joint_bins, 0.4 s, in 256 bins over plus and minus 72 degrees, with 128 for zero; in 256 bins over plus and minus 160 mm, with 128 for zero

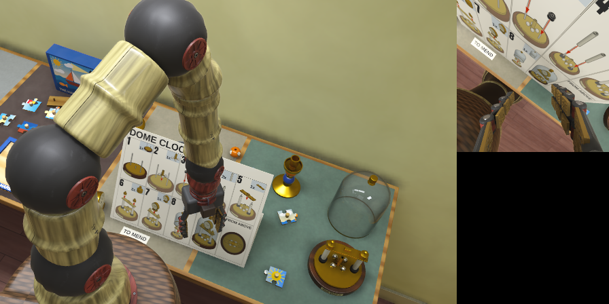R joints 30 5 50 116 -4 9 124, 324 -173 156, 0 -1 -100, 50 -87 1, 76. Torso joints 388. Base. Camera -265 -241 1245, 61 3 -79, 15 -98 9

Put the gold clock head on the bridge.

98 127 130 134 123 122 135 146 128 128 128 128
